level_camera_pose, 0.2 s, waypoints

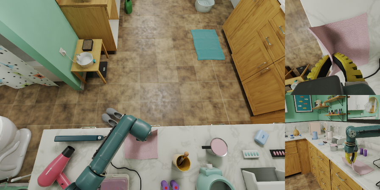R -5 720 39, 0 100 0, -1 0 -100, 4. Base. Camera 775, 0 93 36, 100 0 0
R499680260500600500499500400004 B500500500

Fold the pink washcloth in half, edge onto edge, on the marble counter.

R499680260500600500499500400006
